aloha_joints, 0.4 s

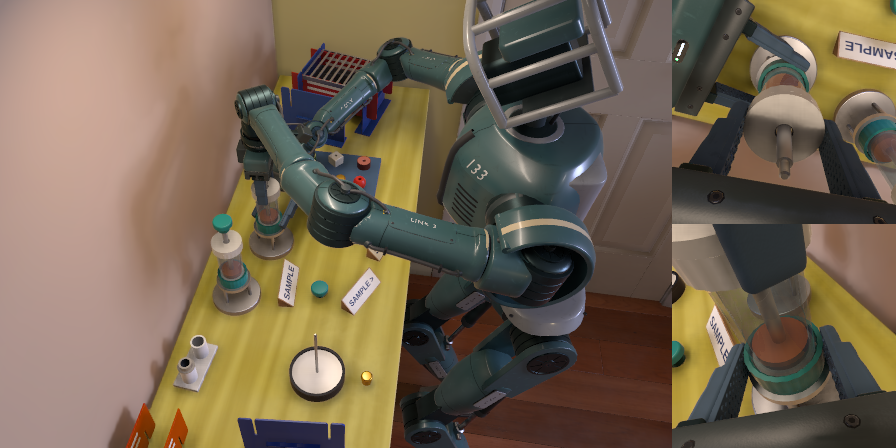R joints 59 56 -79 106 -71 20 -43, 499 -90 80, 40 82 -41, 90 -44 -1, 57. L joints 102 -7 -96 58 -77 90 -121, 501 -86 173, 0 1 -100, 9 100 1, 57. Torso joints 401. Base. Camera 343 827 1075, 1 -67 -74, -100 -1 0
[1.774, -0.116, -1.676, 1.005, -1.337, 1.577, -2.120, 0.52, 1.029, 0.979, -1.379, 1.857, -1.237, 0.347, -0.759, 0.52, 0.401, 0.000, 0.000, 0.000]

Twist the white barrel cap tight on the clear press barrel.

[1.745, -0.111, -1.636, 1.012, -1.381, 1.596, -2.839, 0.62, 1.029, 0.977, -1.378, 1.853, -1.231, 0.353, -0.760, 0.46, 0.401, 0.000, 0.000, 0.000]
